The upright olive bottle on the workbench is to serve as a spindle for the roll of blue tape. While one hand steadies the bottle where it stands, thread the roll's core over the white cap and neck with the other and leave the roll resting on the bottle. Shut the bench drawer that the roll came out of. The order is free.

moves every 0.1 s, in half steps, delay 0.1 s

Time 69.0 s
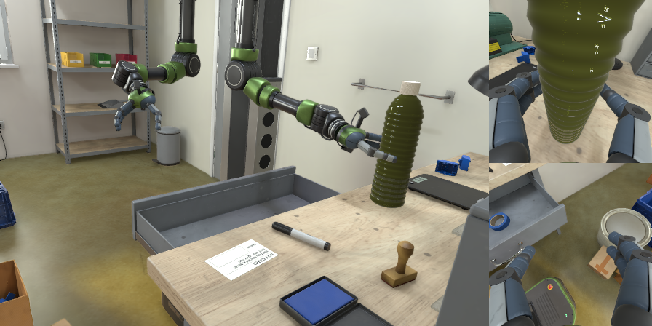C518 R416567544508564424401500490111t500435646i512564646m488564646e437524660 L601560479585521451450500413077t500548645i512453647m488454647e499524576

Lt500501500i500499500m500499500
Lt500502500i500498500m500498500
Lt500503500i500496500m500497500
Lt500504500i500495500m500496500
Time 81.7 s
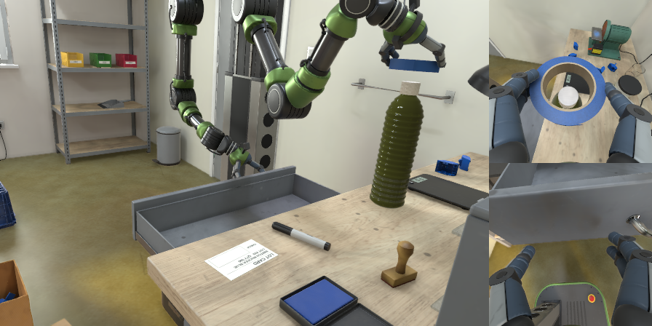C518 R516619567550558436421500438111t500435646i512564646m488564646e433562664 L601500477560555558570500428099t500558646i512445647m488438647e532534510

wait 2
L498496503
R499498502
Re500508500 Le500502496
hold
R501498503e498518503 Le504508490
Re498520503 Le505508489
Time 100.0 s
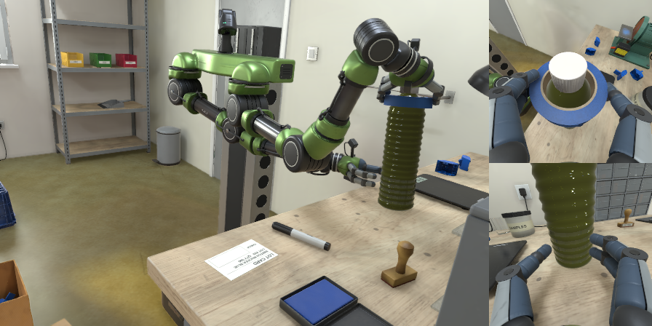C518 R598579486546496411411500454057t500462645i512537646m488536646e498576591 L602522477541554573587499452099t500559646i512446647m488439647e544564487

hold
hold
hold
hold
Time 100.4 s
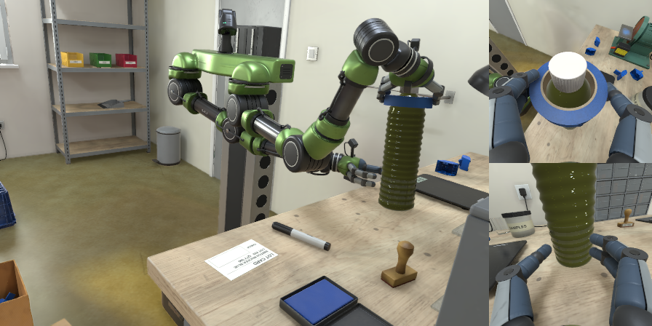C518 R598579486546496411411500454057t500462645i512537646m488536646e498576591 L602522477541554573587499452099t500559646i512446647m488439647e544564487

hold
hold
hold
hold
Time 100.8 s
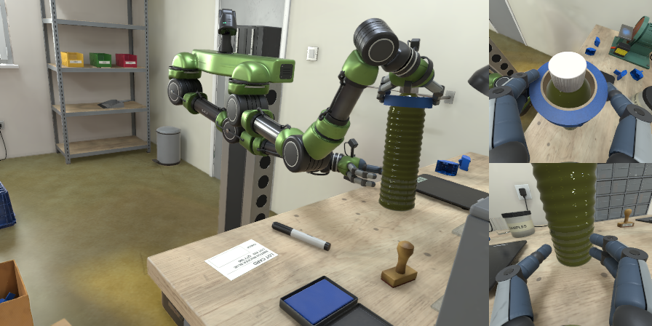C518 R598579486546496411411500454057t500462645i512537646m488536646e498576591 L602522477541554573587499452099t500559646i512446647m488439647e544564487

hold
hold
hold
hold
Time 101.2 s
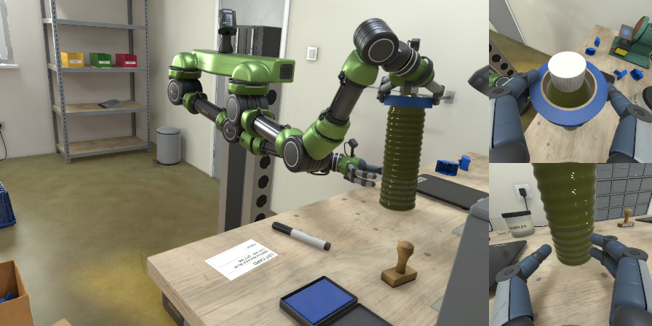C518 R598579486546496411411500454057t500462645i512537646m488536646e498576591 L602522477541554573587499452099t500559646i512446647m488439647e544564487

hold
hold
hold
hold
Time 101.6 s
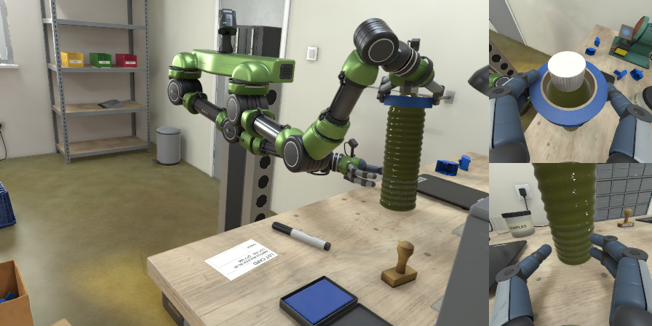C518 R598579486546496411411500454057t500462645i512537646m488536646e498576591 L602522477541554573587499452099t500559646i512446647m488439647e544564487

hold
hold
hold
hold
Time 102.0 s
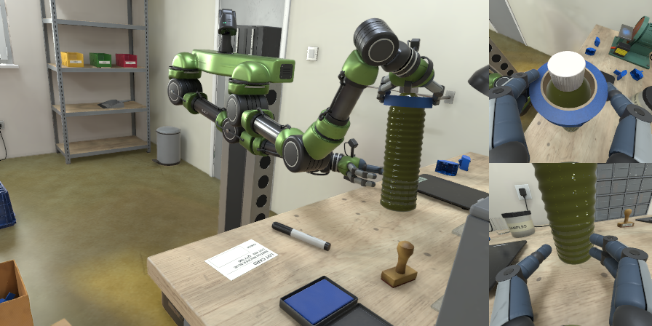C518 R598579486546496411411500454057t500462645i512537646m488536646e498576591 L602522477541554573588499452099t500559646i512446647m488439647e544564487

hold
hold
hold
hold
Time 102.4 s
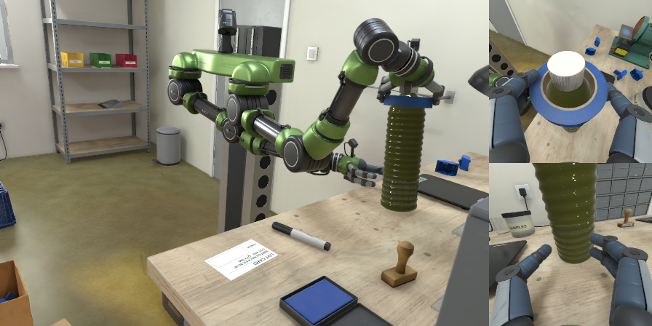C518 R598579486546496411411500454057t500462645i512537646m488536646e498576591 L602522477541554573588499452099t500559646i512446647m488439647e544564487

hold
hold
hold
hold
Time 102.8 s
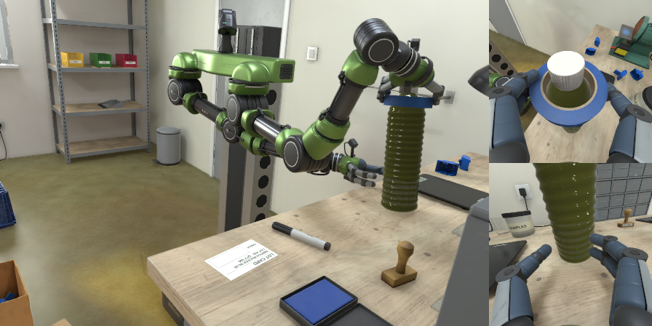C518 R598579486546496411411500454057t500462645i512537646m488536646e498576591 L602522477541554573588499452099t500559646i512446647m488439647e544564487

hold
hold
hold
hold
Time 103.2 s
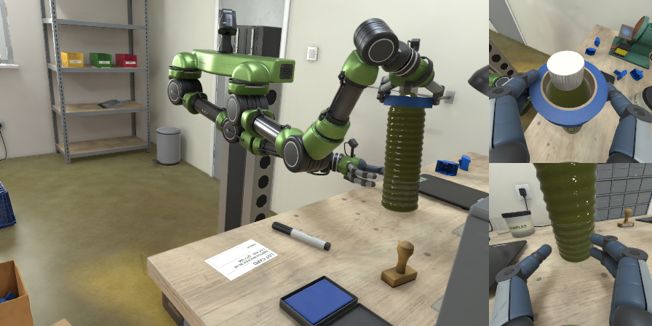C518 R598579486546496411411500454057t500462645i512537646m488536646e498576591 L602522477541554573588499452099t500559646i512446647m488439647e544564487

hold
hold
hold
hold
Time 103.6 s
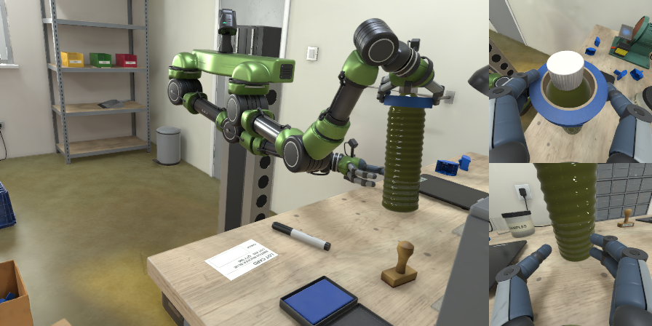C518 R598579486546496411411500454057t500462645i512537646m488536646e498576591 L602522477541554573588499452099t500559646i512446647m488439647e544564487

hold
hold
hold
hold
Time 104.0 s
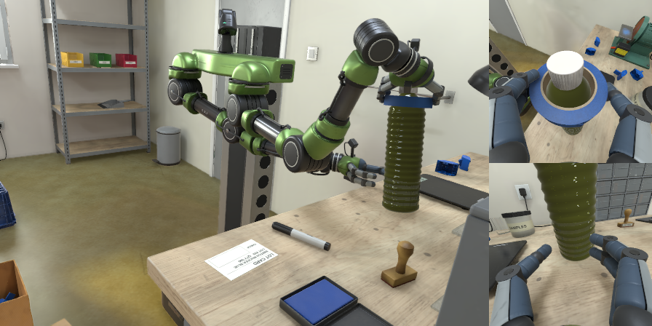C518 R598579486546496411411500454057t500462645i512537646m488536646e498576591 L602522477541554573588499452099t500559646i512446647m488439647e544564487

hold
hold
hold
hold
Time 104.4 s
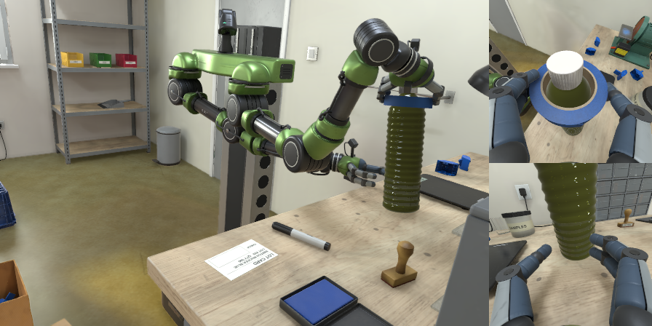C518 R598579486546496411411500454057t500462645i512537646m488536646e498576591 L602522477541554573588499452099t500559646i512446647m488439647e544564487

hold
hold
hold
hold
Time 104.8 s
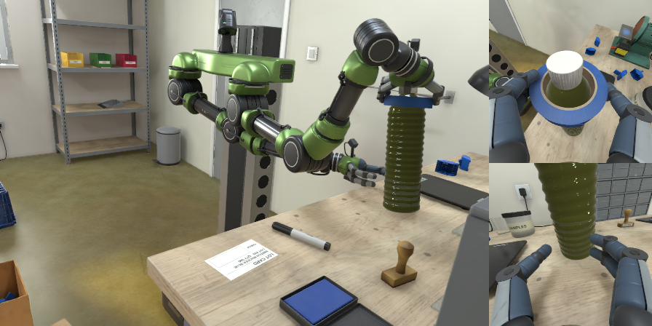C518 R598579486546496411411500454057t500462645i512537646m488536646e498576591 L602522477541554573588499452099t500559646i512446647m488439647e544564487

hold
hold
L500496500
L500488496
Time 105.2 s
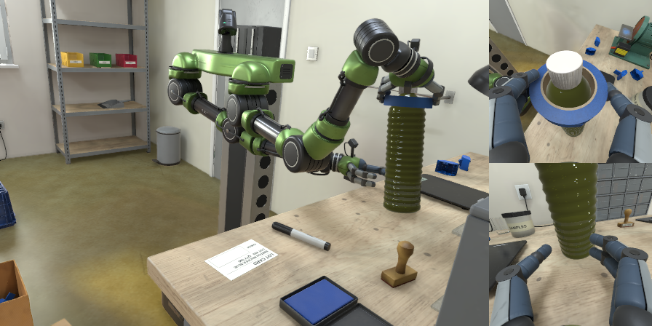C518 R598579486546496411411500454057t500462645i512537646m488536646e498576591 L602522477541554573588499452099t500559646i512446647m488439647e544564487

L502484492
hold
hold
hold
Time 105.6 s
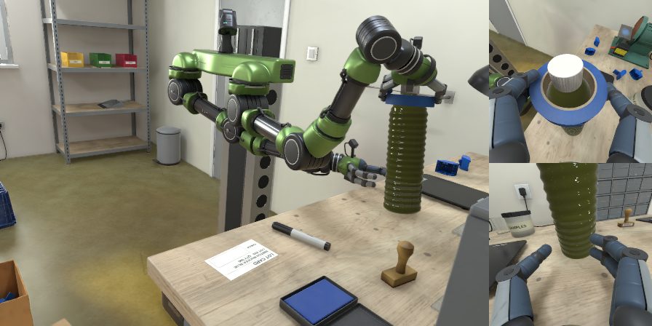C518 R599579486546497411411500454057t500462645i512537646m488536646e498576591 L603521475541554573588500452099t500559646i512446647m488439647e544561487

hold
Rt500496500i500504500m500505500 L501494498
Rt500487500i500513500m500513500 L502490492
Rt500481500i500519500m500519500 L505486480
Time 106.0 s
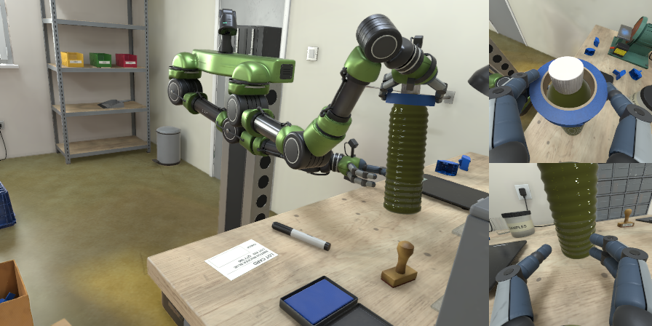C518 R599579486546497411411500454061t500461645i512538646m488538646e498576591 L603520475541554573588500452099t500559646i512446647m488439647e544560487

L506486471
L510490464
L510494461
L511496462
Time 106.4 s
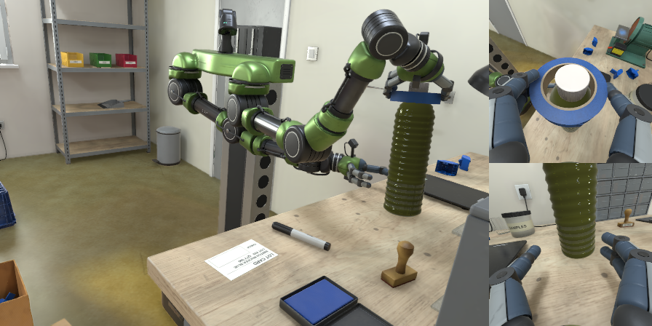C518 R599579486546496411411500454095t500443645i512555647m488555646e498576591 L604518470540554574588500452099t500559646i512446647m488439647e544555486

L510498464
L509498470
L506498475
L504498482
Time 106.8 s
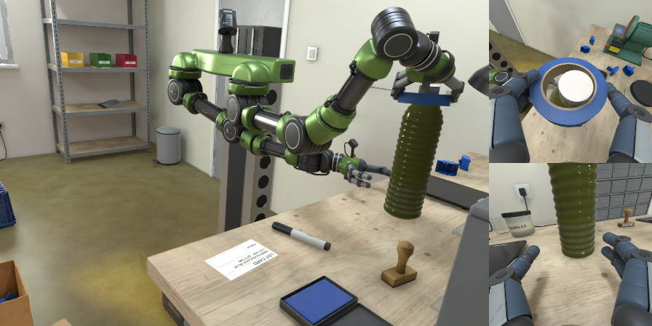C518 R599579486546496411411500454096t500443645i512556646m488556646e498576592 L606518464540554574588500452099t500559646i512446647m488439647e543549486

L504498486
L502498492
hold
hold
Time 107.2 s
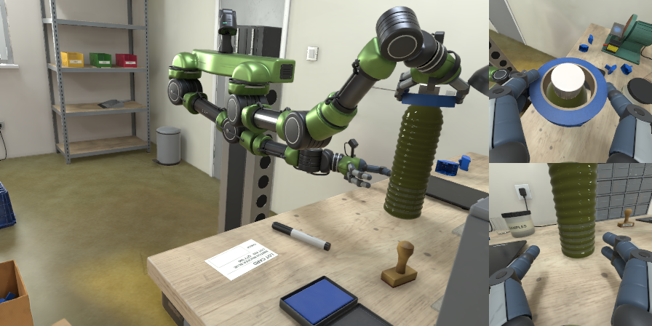C518 R599579486546497411411500454096t500443645i512556646m488556646e498576592 L607518461541554574588500452099t500559646i512446647m488439647e543547486

hold
hold
hold
hold
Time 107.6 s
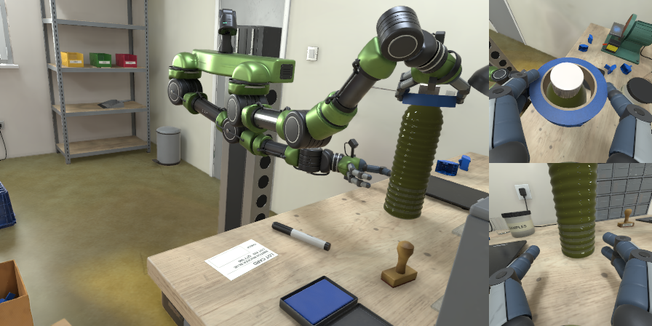C518 R599579486546497411411500454096t500443645i512556646m488556646e498576592 L607518461541554573588500452099t500559646i512446647m488439647e543547486

L497496505
hold
hold
hold
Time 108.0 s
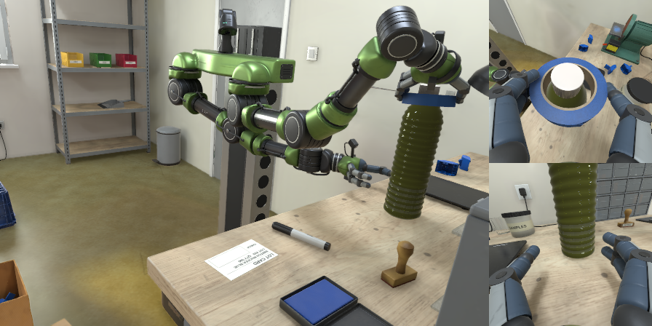C518 R599579486546496411411500454096t500443645i512556646m488556646e498576591 L606518461541554573588500452099t500559646i512446647m488439647e543547486

hold
L498506503502500501500
L495514504503500502500t500489501i500501500m500517502
L494520506
L495518504503500502500t500492501m500513502
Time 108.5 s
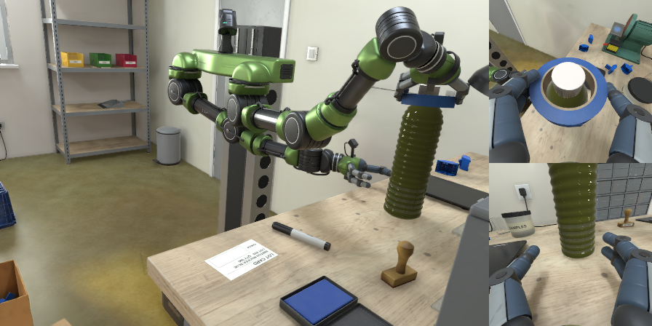C518 R599579486546496411411500454096t500443645i512556646m488556646e498576591 L606519461540554574588501452099t500559646i512446647m488439647e542549486

L497512505t500498501i500501500m500504501
Lt500501500i500499500m500499500
Lt500502500i500498500m500498500
Lt500503500i500496500m500497500
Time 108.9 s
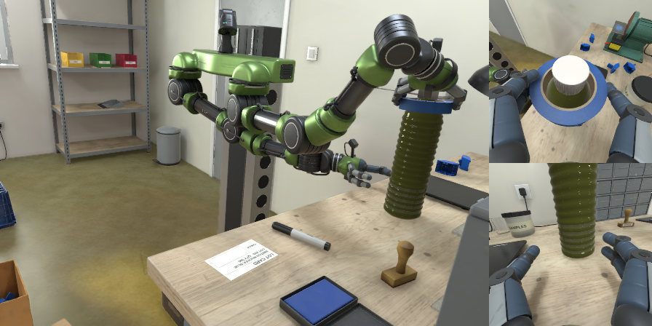C518 R599579486546497411411500454096t500443645i512556646m488556646e498576591 L606522461540553575587502452102t500560646i512445647m488437647e542551486

Lt500504500i500495500m500496500
Lt500508500i500489500m500494500
Li500490500m500497500
hold
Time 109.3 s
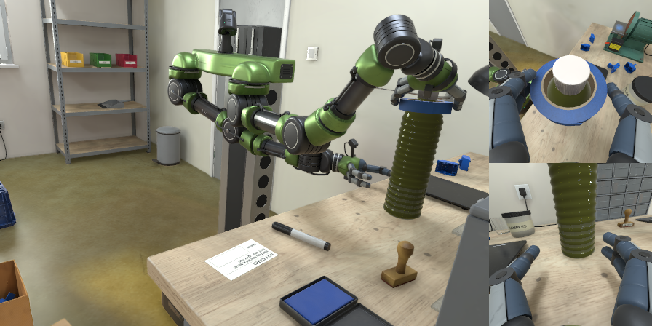C518 R598579486546496411411500454096t500443645i512556646m488556646e498576592 L606522461540553575588502452115t500566646i512437647m488432647e542551486

Lm500501500
L500496504
L500484504494500501500
L499470506489500503500
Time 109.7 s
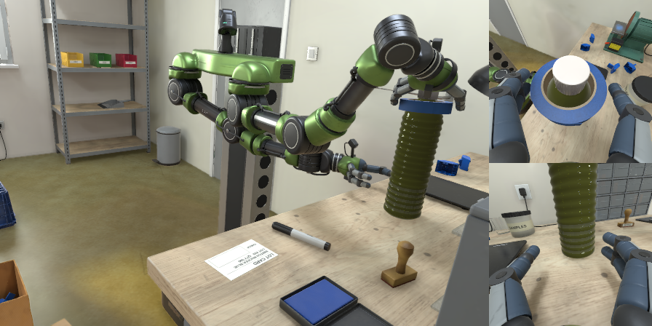C518 R599579486546497411411500454096t500443645i512556646m488556646e498576592 L606521461540554574588502452120t500569646i512432647m488432647e542550486

L498462508486500503500
L496464510486500503500
L498474508
L498486503494500501500
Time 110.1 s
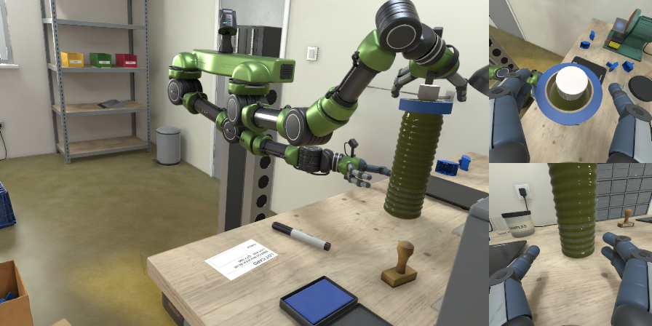C518 R598579486546496411411500454096t500443645i512556646m488556646e498576592 L605516462539560570588500452120t500569646i512432647m488432647e543544486

hold
Lt500496500i500503500m500504500
Lt500488500i500511500m500512500
Lm500512500
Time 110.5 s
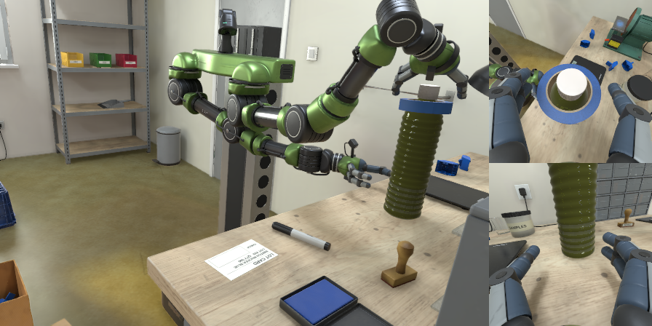C518 R599579486546497411411500454096t500443645i512556646m488556646e498576591 L605515462539560570588500452111t500565646i512436647m488437647e543544486

Lt500489500i500510500m500512500
Lt500489500i500510500m500512500
Lt500489500i500511500m500512500
Lt500489500i500510500m500512500
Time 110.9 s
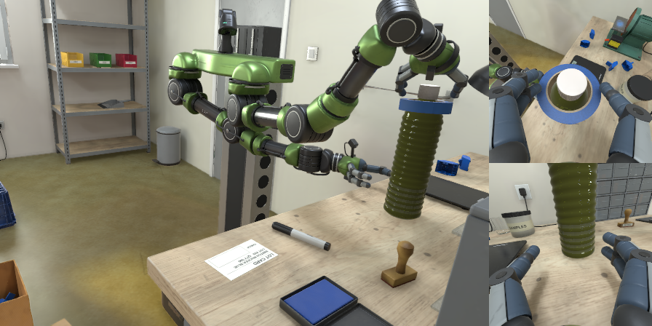C518 R599579486546496411411500454096t500443645i512556646m488556646e498576592 L605515462539560570588500452083t500550646i512449647m488452647e543544486

Lt500489500i500511500m500512500
Lt500489500i500511500m500512500
Lt500488500i500511500m500512500
Lt500488500i500512500m500512500
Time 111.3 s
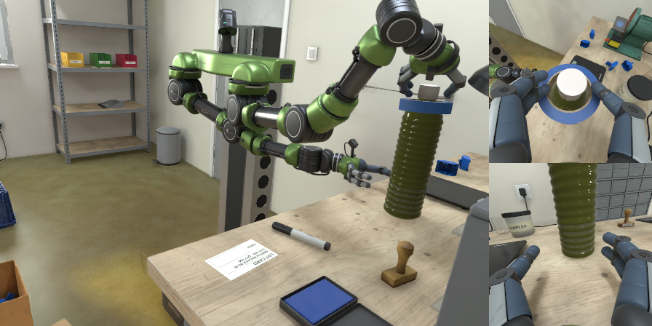C518 R599579486546496411411500454096t500443645i512556646m488556646e498576592 L605515462539560570588500452057t500537646i512461647m488465647e543544486

Lt500488500i500512500m500512500
Lt500492500i500513500m500505500
Lt500497500i500506500m500505500
Lt500500499i500506499m500500499
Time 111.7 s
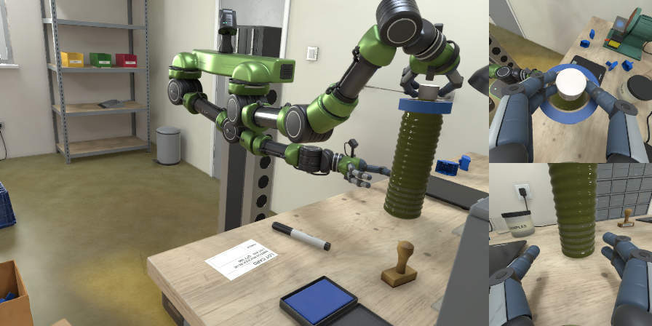C518 R599579486546497411411500454096t500443645i512556646m488556646e498576591 L605515462539560570588500452038t500529646i512474647m488473647e543544486

Lt500494498i500502499m500504499
Lt500489497i500505498m500506498
Lt500485496i500507498m500509498
L500498504t500487497i500508498
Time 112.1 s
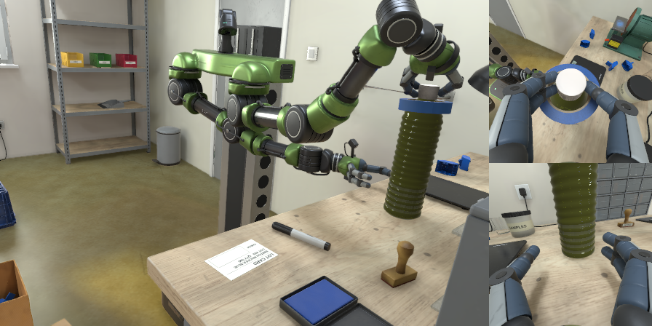C518 R599579486546497411411500454096t500443645i512556646m488556646e498576592 L605515462539560570588500452036t500527645i512474647m488474646e543544486

hold
Lm500510498
hold
hold
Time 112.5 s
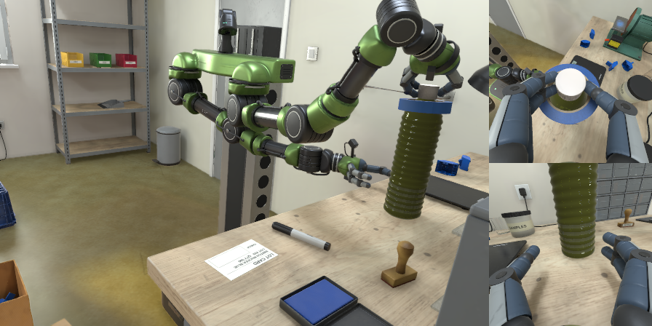C518 R599579486546496411411500454096t500443645i512556646m488556646e498576592 L605515462539560570588500452036t500527645i512474647m488474646e543544486

hold
L498496508
L496494514
L494494522
L493494531
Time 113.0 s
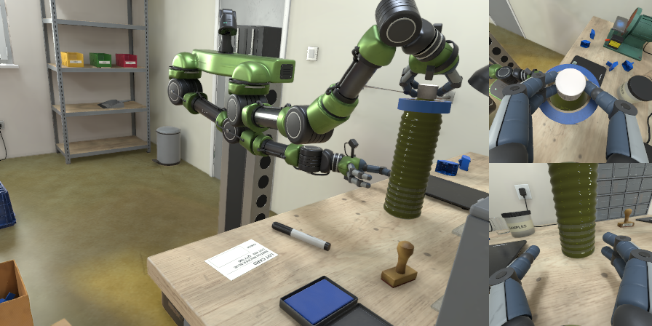C518 R599579486546497411411500454096t500443645i512556646m488556646e498576592 L605515463539560570588500452036t500527645i512474647m488474647e543545486

R496496507 L491494537
L489496540
L488496542
L487496544
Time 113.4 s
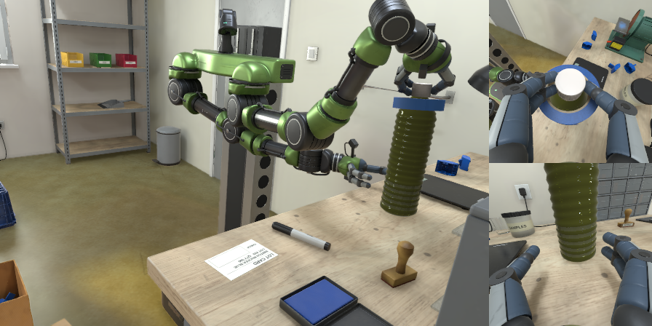C518 R599579486546497411411500454096t500443645i512556646m488556646e498576592 L603515469539560570587500451036t500526645i512474647m488474647e544550486

L489496545
L488496542
L491496537
L490496531
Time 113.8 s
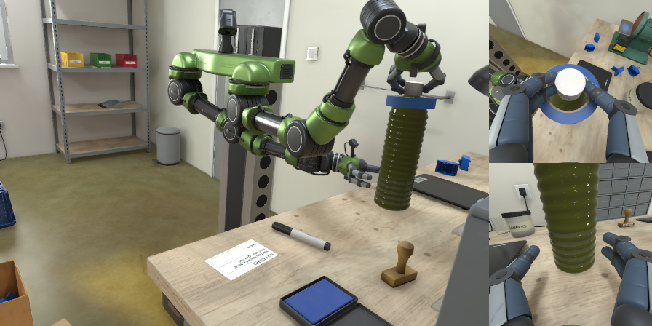C518 R599579486546496411411500454096t500443645i512556646m488556646e498576592 L602515475539560570587500451036t500526645i512474647m488474647e545554487

L494498525
L494500517
L497500512
hold
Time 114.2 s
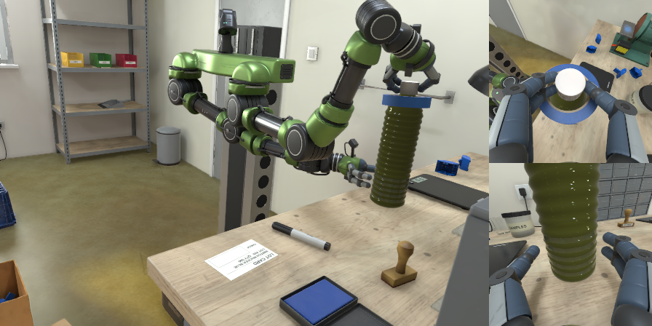C518 R599579486546496411411500454096t500443645i512556646m488556646e498576592 L601515478539560570587500451036t500526645i512474647m488474647e545556487

hold
hold
Rt500504500i500495500m500495500
Rt500512500i500488500m500487500
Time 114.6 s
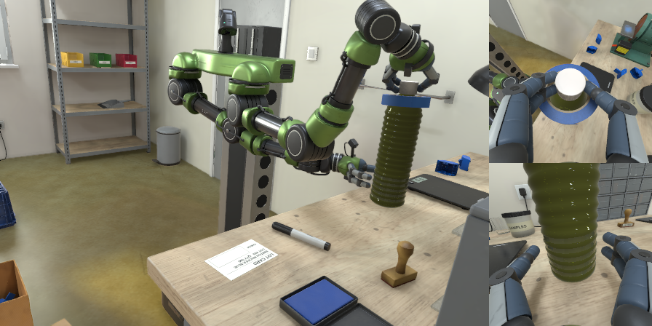C518 R599579486546497411411500454095t500443645i512555646m488555646e498576591 L601515479539560570588500452036t500526645i512474647m488474647e545556487

Rt500512500i500488500
Rt500512500i500488500m500488500
Rt500502500i500498500m500498500
Rt500503500i500498500m500497500
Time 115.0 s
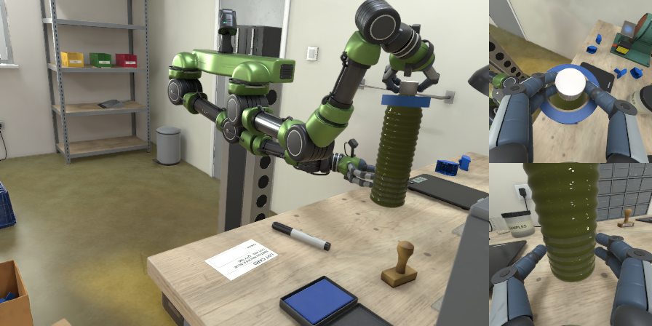C518 R598579486546496411411500454072t500455645i512544647m488544646e498576592 L601515479539560570588500452035t500526645i512474647m488474647e545556487

hold
Rt500506500i500495500m500495500
Rt500506500m500494500
Rt500506500i500495500m500494500
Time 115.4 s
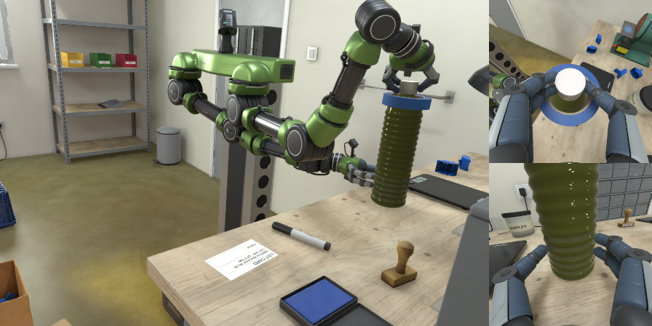C518 R599579486546496411411500454068t500457646i512542647m488542646e498576592 L601515479539560570588500452035t500526645i512474647m488474647e545556487

Rt500506500i500495500m500494500
Ri500495500
Rt500506500i500495500m500494500
Rt500506499i500495499
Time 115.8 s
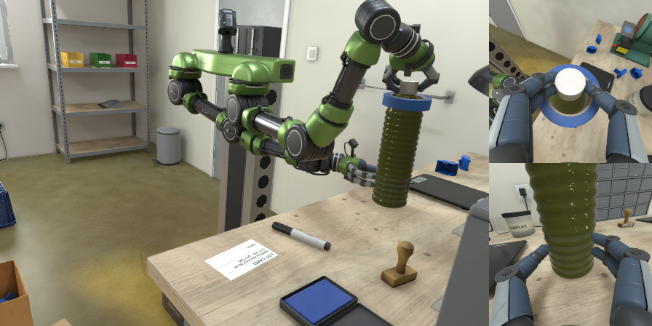C518 R599579486546496411411500454062t500460646i512539647m488539647e498576592 L601515479539560570588500452035t500526645i512474647m488474647e545556487

Ri500495499m500494499
Rm500496499
Rt500502500i500498500m500498500
Rt500500501i500500501m500500501
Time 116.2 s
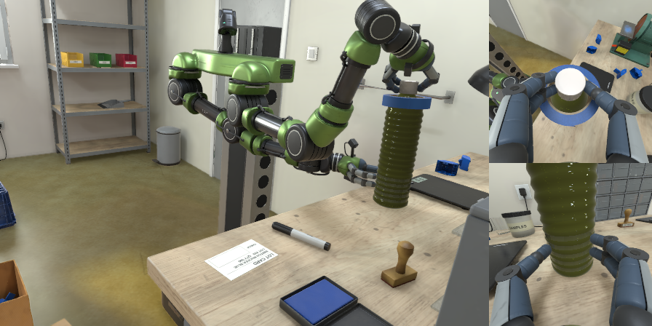C518 R599579486546496411411500454057t500462645i512537646m488537646e498576592 L601515478539560570588500452035t500526645i512474647m488474647e545556487

Rt500498500i500502500m500502500
Rt500497500i500504500m500504500
Rt500495500i500505500m500505500
Rt500492500i500508500m500508500
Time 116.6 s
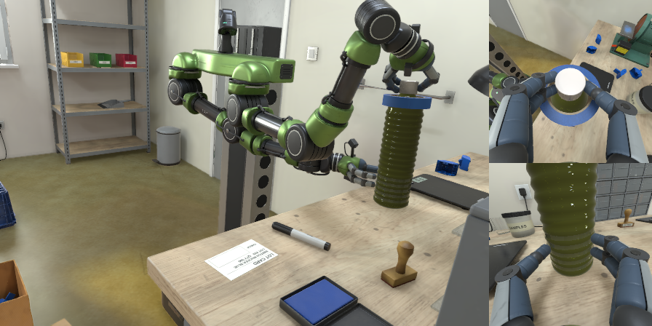C518 R598579486546496411411500454063t500459645i512540646m488540647e498576591 L601515478539560570588500452035t500526645i512474647m488474647e545556487

Rt500485500i500515500m500515500
Rt500483500i500517500m500517500 Lt500490497i500510497m500510497
hold
hold
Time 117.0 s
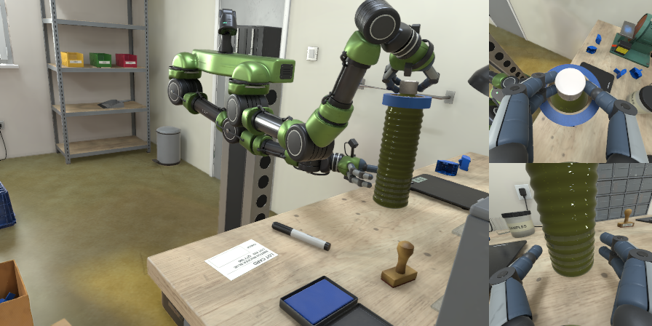C518 R598579486546496411411500454096t500443646i512556647m488556647e498576591 L601515478539560570588500452035t500527645i512474647m488475646e545556487

Ri500503500 L498500503
hold
Rm500501500
hold
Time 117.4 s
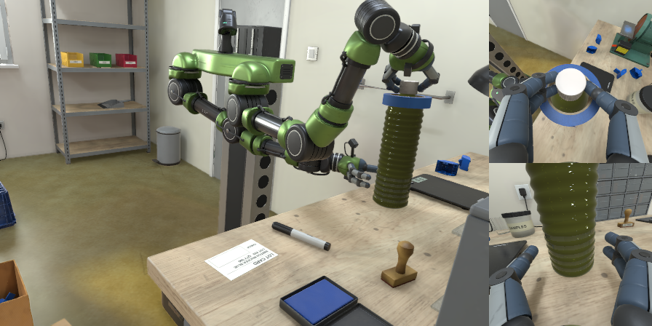C518 R599579486546496411411500454101t500440646i512559647m488558647e498576591 L601515479539560570588500452035t500527645i512474647m488475646e545556487

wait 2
L499496506
L496494510
L492494516
L492494521
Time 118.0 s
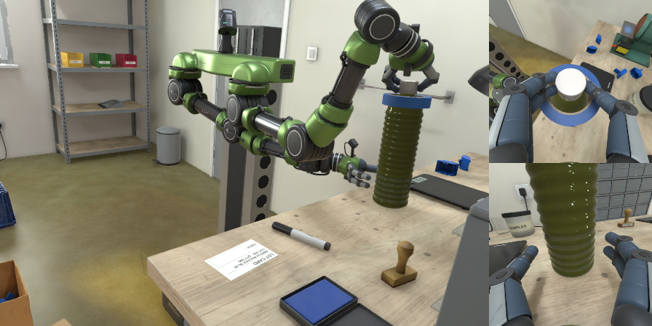C518 R599579486546497411411500454101t500440646i512559647m488559647e498576591 L601515479539560570588500452035t500527645i512474647m488475646e545556487

L492494521
L491494518
L494494513
hold
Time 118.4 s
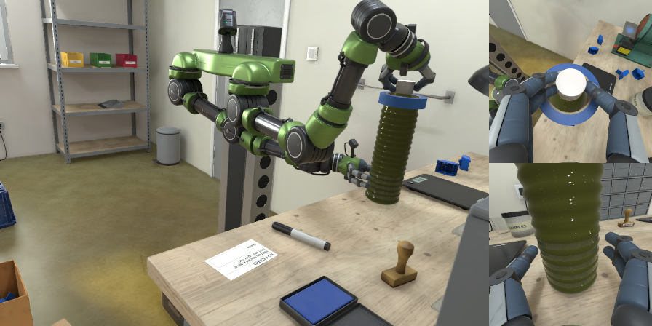C518 R599579486546497411411500454101t500440646i512559647m488559647e498576591 L600515482539560570588500452035t500527645i512475646m488475646e545558487

hold
hold
hold
hold
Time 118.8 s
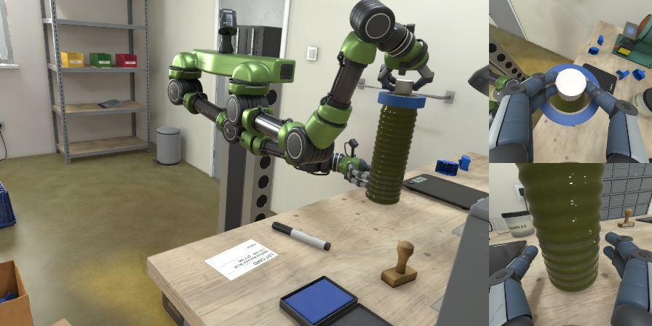C518 R599579486546497411411500454102t500440646i512559647m488559647e498576591 L599515482539560570588500452035t500527645i512475646m488475646e545558487

hold
hold
hold
hold
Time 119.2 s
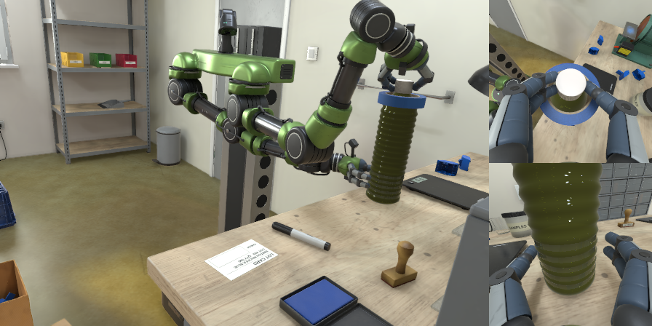C518 R599579486546497411411500454102t500440646i512559647m488559647e498576592 L600515482539560570588500452035t500527645i512475646m488475646e545558487

hold
hold
hold
hold
